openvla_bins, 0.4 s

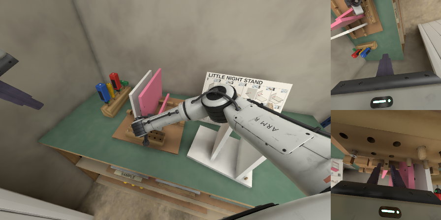R -46 56 728, 20 -5 98, -96 -19 19, 36. L -360 -17 332, -14 33 93, -42 83 -36, 0. Base. Head -15 43. Camera 588, 0 -73 -69

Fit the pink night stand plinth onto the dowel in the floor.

128 128 128 128 128 128 0 128 128 128 128 128 128 0 128 128 128 128 128
